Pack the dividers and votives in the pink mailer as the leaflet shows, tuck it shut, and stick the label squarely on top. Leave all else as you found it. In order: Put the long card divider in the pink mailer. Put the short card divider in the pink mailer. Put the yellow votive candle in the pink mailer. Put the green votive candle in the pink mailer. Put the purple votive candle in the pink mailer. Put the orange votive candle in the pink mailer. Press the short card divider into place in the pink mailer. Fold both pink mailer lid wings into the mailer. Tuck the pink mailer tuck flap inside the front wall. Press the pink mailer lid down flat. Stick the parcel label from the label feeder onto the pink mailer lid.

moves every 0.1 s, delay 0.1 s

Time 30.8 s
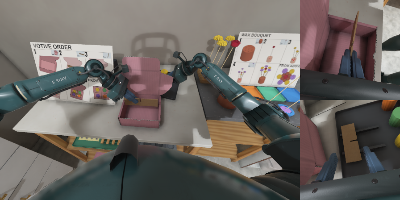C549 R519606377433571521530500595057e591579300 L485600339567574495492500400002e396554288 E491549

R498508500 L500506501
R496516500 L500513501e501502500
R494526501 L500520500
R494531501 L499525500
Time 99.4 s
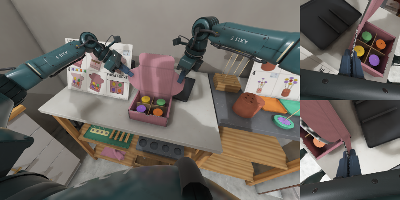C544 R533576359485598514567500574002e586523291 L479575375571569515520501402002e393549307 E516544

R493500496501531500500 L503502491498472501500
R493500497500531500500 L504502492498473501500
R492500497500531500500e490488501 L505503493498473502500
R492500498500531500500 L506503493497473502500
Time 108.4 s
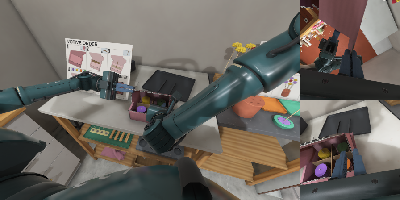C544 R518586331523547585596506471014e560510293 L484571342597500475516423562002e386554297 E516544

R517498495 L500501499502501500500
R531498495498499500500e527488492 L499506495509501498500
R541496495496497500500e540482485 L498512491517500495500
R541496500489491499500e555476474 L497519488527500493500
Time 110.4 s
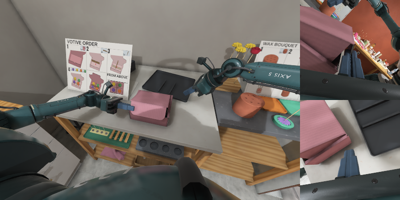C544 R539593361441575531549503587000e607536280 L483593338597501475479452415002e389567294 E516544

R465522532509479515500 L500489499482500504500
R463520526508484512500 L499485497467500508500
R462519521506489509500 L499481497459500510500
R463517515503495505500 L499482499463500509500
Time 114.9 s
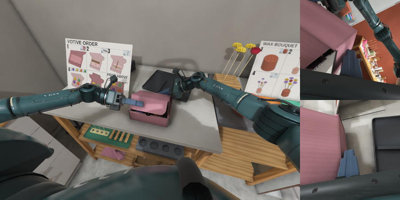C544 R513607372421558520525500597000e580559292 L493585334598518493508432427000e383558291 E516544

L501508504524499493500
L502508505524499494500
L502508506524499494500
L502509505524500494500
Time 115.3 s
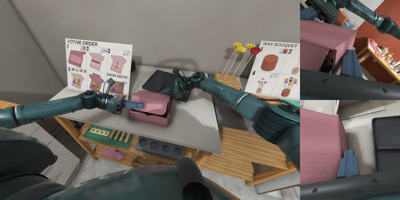C544 R513607372421558520525500597000e580559292 L493588336599510499503462408000e384564288 E516544

L502509505523500494500
L501511503520499494500
L500514500516499495500
L498513496
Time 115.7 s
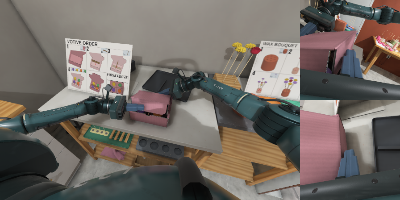C544 R513607372421558520525500597000e580559292 L493593336600502501501491400000e386572286 E516544

L497509492
L496505491
L496501493
L497499496
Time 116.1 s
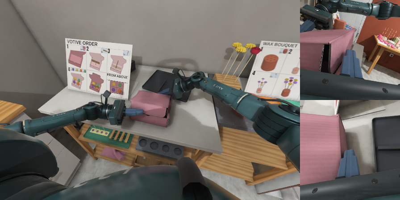C544 R513607372421558520525500597000e580559292 L492595333600502501501492400000e384572283 E516544

L499499498
hold
hold
R501496504 L495499501e497493501
R503489508 L488496502
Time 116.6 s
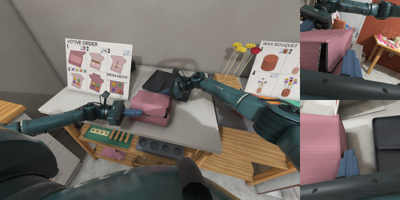C544 R513607372421558520525500597000e580559292 L491595332600502501501492400000e384570283 E516544

R504472506 L477492503
R504459500 L470489505500501501530
R501456489 L471487513502503507500
R495462479 L478487521504507513500
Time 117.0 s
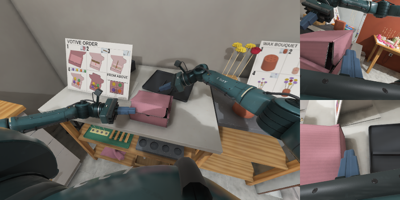C544 R514591372421558520525500597000e585551292 L480591335600506499500493400012e379562282 E516544

R487473468e530479490 L486488530505511519500
R479484457e530481486 L491488538506513524500
R475490451e525483487 L492487542507512526500
R474492451500500501500e518480490 L492487540507511525500e516497523
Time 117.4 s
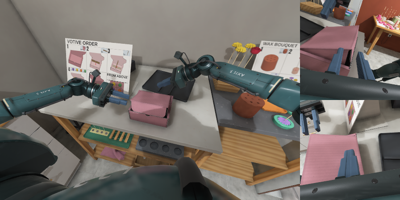C544 R506583355421558521525500597000e597543287 L474585350591539484483499401030e386559294 E516544

R477499457e511483493 L493490531506509519500e526496534
R482507465e506489496 L496493522503507513500e522494526
R489516477e502499499 L499497511502503507500
R495525486e500509500 L499500503501501502500
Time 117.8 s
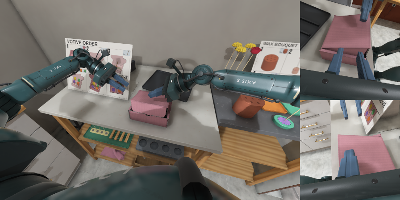C544 R498585341421557521526500597000e600537285 L472581360579558479474500403030e394557305 E516544

R498526492e501514499 L500500500
R498526493
R499523495
R499520496
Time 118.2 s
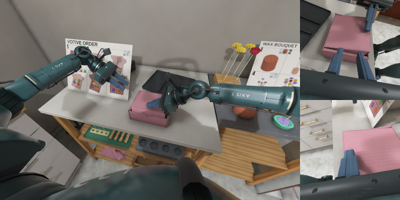C544 R498596338421557521526500597000e600543285 L472582360579557479474500403030e394557305 E516544

R499514498
R500509499
R500505500
hold
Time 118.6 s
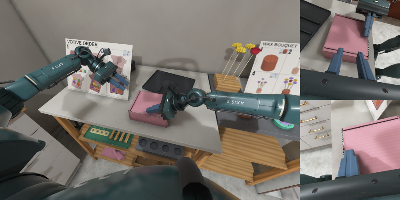C544 R498600337421557521525500597000e600546285 L472582360579557479474500403030e394557305 E516544

hold
hold
R500502500
R500504500
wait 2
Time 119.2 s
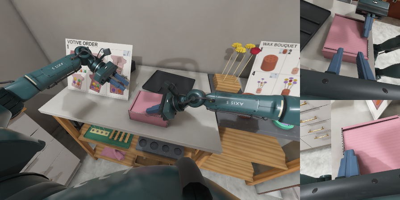C544 R497600337420557521526500597000e600546285 L472582360579557479474500403030e394557305 E516544

R500499500
R501492500499501499532
R505482502497503501500
R511477504494507503500
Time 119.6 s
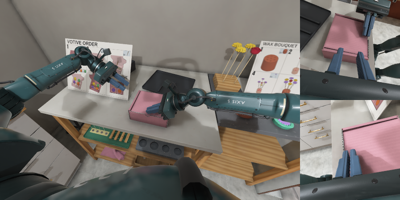C544 R498596337421557521527502596013e601543284 L472582360579557479474500403030e394557305 E516544

R520479507489514506500
R527483509485519508500
R532486510483521509500
R531487509483520509500
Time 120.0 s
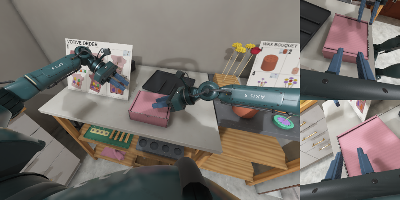C544 R509589341421554530549525583032e608537279 L472582360579557479474500403030e394557305 E516544

R523490508487516507500
R515494505492510505500
R507497502496505502500
hold
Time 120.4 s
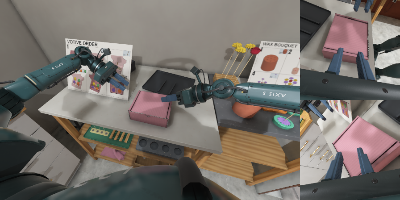C544 R517586343423552536560540569032e612534275 L472582360579557479474500403030e394557305 E516544

hold
hold
hold
B502503505
B505507512
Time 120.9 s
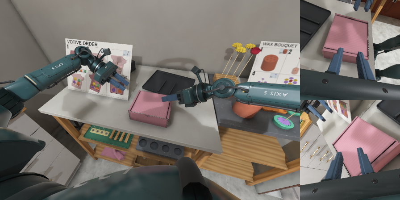C544 R516585343423552536560540569032e612533275 L472582360579557479474500403030e394557305 E516544

B509513521
B512519528
B515524536
B517527542
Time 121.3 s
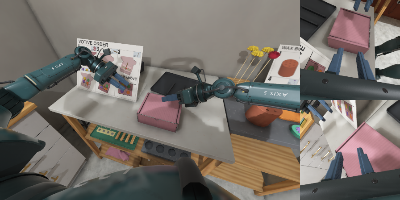C544 R517585343423553536560540569032e612533275 L472582360579557479474500403030e394557305 E516544

B519531548
B521534552
B522536555
B523537557
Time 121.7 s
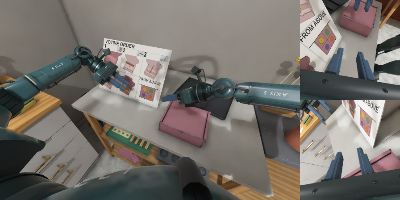C544 R517586343423553536560540569032e612533275 L472582360579557479474500403030e394557305 E516544

B523538558
R500500500 B523537557
B522536555
B520534551
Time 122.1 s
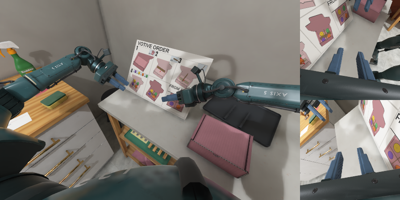C544 R517586343423553536560540569032e612533275 L472582360579557479474500403030e394557305 E516544

B519531547
B517527542
B514522535
B511517527
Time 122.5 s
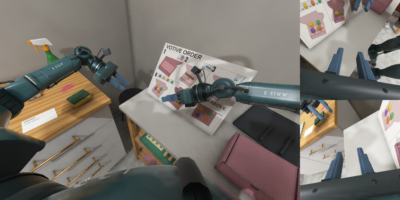C544 R517586343423553536560540569032e613533273 L472582360579557479474500403030e396557305 E516544

B508512520
B505507512
hold
hold
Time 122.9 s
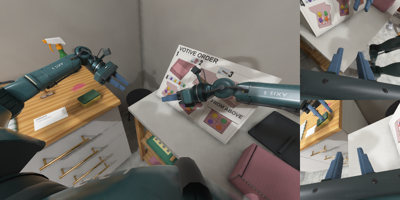C544 R517586343423553536560540569032e612533275 L472582360579557479474500403030e395557305 E516544

hold
hold
hold
R507495502498502501500
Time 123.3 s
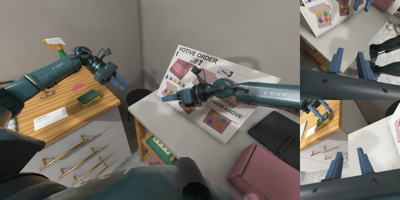C544 R517586343423553536560540569032e612533275 L472582360579557479474500403030e394557305 E516544

R516488505496505502500
R529477509493510504500
R539469512489514506500
R545463514487515507500
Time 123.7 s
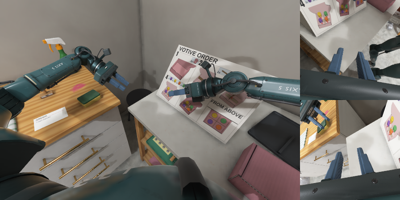C544 R531575347426552542567553553032e617529269 L472582360579557479474500403030e394557305 E516544

R547462515487516507500
R548462515487516507500
R548463515487516507500
R548462515487517507500
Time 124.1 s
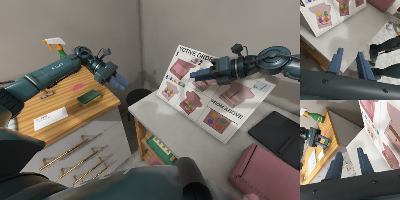C544 R549560353430553548570566528032e622522260 L472582360579557479474500403030e394557305 E516544

R548463515487517506500
R548463514487516506500
R548465514487516507500e497483495
R548473515487518507500e495484499
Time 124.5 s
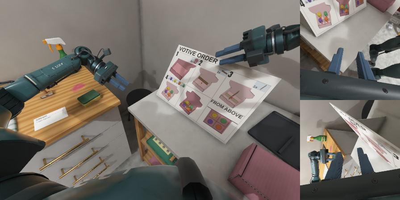C544 R573542360438557554564577492032e622515256 L472582360579557479474500403030e394557305 E516544

R548484515486519507500e494489502
R548503514484520508500e495496505
R548520513483521509500e496502508
R548533513483522510500
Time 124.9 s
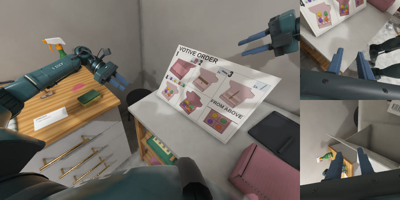C544 R591544365446562557549578461032e620513259 L472582360579557479474500403030e394557305 E516544

R548539513483523510500
R547542513482524510500
R545540512482523509500
R535531509486517507500
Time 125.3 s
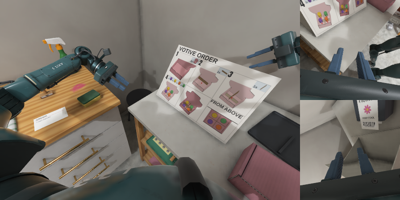C544 R612561370456570556518568429032e616519267 L472582360579557479474500403030e394557305 E516544

R524521506491512504500
R512510503496506502500
R503503501499502500500
hold
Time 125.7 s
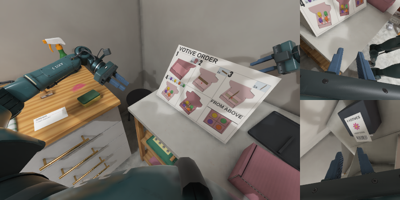C544 R618567372459573554507562422032e613524272 L472582360579557479474500403030e394557305 E516544

R500500500
hold
R499503500502500501500
R496508500505500502500
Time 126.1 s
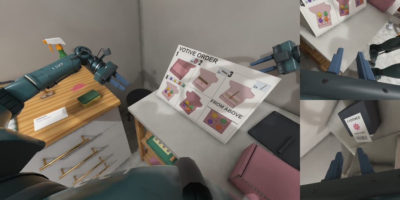C544 R618567372459572555507563423032e614524271 L472582360579557479474500403030e394557305 E516544

R493514499509499504500
R490518498512499506500
R489521498514500507500
R488522498515500507500
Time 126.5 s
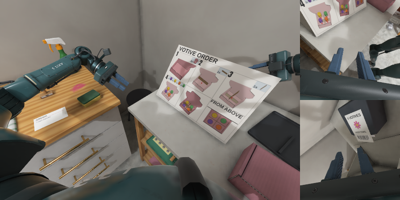C544 R614575371453559566502575434032e621530263 L472582360579557479474500403030e394557305 E516544

R487522497515499507500
R488522497515499507500
R488522497515499507500
R488522497515500507500
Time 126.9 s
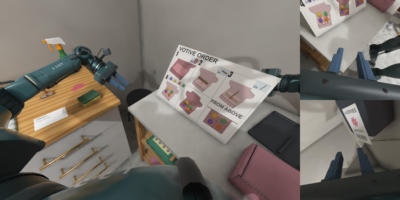C544 R609584370448538576494588452032e625544257 L472582360579557479474500403030e394557305 E516544

R488522497515500508500
R488522496515499508500
R489521497515499507500
R489518499514500506500
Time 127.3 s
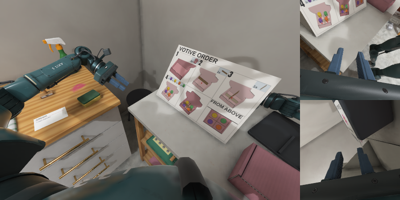C544 R604595368444512582483595475032e623561254 L472582360579557479474500403030e394557305 E516544

R489512504510500504500
R489507510506500503500
R489502514503500502500
R489500515502500501500
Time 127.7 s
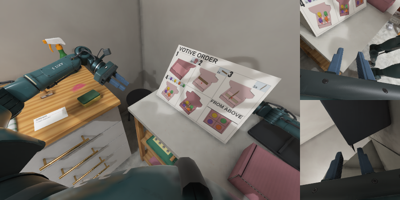C544 R600598372444503583479596483032e618569258 L472582360579557479474500403030e394557305 E516544

R492500512
R494500508501500500500
R497500504
hold
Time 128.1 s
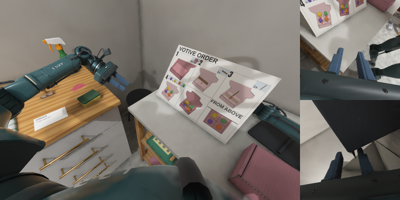C544 R597598376444501583479596484032e615570262 L472582360579557479474500403030e394557305 E516544

hold
R501500500500500500468
hold
hold
hold
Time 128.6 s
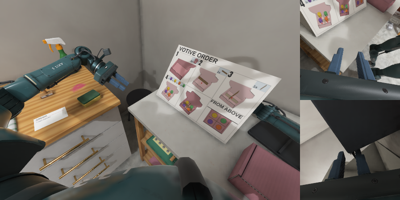C544 R597598376444501583479596484010e614570262 L472582360579557479474500403030e394557305 E516544

hold
hold
hold
hold
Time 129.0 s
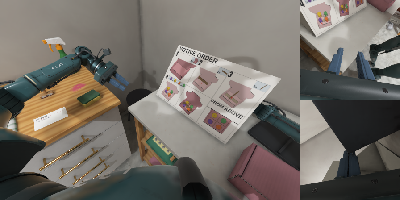C544 R597598376444501583479597484000e615570262 L472582360579557479474500403030e394557305 E516544

hold
hold
hold
hold
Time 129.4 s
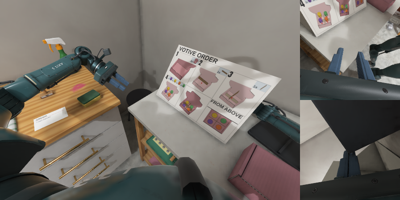C544 R597598376444501583479597484000e615570262 L472582360579557479474500403030e394557305 E516544

R499498499
R499494499
R498488499e507491496
R498483499
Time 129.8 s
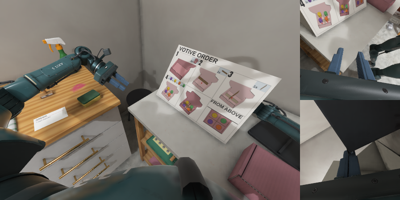C544 R597596376444501583479596484000e616568261 L472582360579557479474500403030e394557305 E516544

R497479498
R498476498
R498473499
R499471500
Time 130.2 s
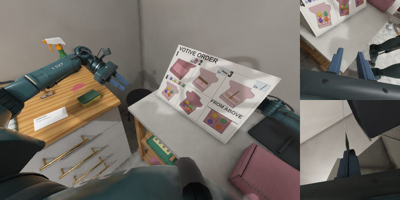C544 R596586375444501583479596484000e620563258 L472582360579557479474500403030e394557305 E516544

R504468503
R510464506500499500500
R518460511500498500500
R524457515500497500500
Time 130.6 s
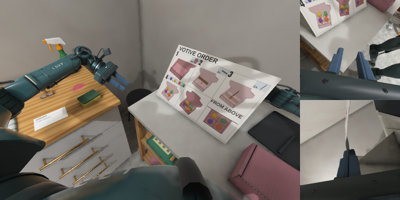C544 R600569378443501582479596484000e622554260 L472582360579557479474500403030e394557305 E516544

R523455515
R517456512499498500500
R503459503
R488462493500499500500e510478489
